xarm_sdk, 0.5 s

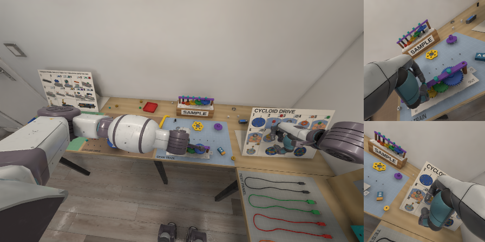R 465 -366 212, 0 0 -100, 100 1 0, 11, tips 24 36 133, 26 80 135, 9 54 93. L 477 49 78, 0 0 -100, -100 -4 0, 0, tips 24 -42 133, 27 -71 135, 8 -56 79. Base. Head 9 50. Camera 127 12 708, 64 10 -76, 15 -99 0
right.set_servo_cartesian([465.2, -366.5, 212.4, 179.9, -0.2, 90.3])
right.set_gripper_position(76)
right.move_thumb(23.6, 36.1, 133.0)
right.move_index(26.1, 80.1, 135.2)
right.move_middle(8.9, 54.4, 92.8)
left.set_servo_cartesian([477.3, 48.6, 77.5, -179.9, 0.2, -87.5])
left.set_gripper_position(3)
left.move_thumb(24.3, -42.5, 133.3)
left.move_index(27.4, -70.6, 135.0)
left.move_middle(8.4, -55.9, 79.0)
base.move(0.0, 0.0, 0.0)
head.move(8.6, 49.9)

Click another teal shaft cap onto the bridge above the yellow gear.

right.set_servo_cartesian([465.0, -366.4, 212.3, 179.9, -0.2, 90.3])
right.set_gripper_position(78)
right.move_thumb(23.7, 35.9, 133.0)
right.move_index(26.0, 80.3, 135.5)
right.move_middle(8.9, 54.4, 92.9)
left.set_servo_cartesian([477.3, 48.6, 73.1, -179.9, 0.2, -87.5])
left.set_gripper_position(0)
left.move_thumb(25.6, -48.4, 130.6)
left.move_index(28.3, -65.1, 132.5)
left.move_middle(8.4, -55.5, 79.2)
base.move(0.0, 0.1, 0.0)
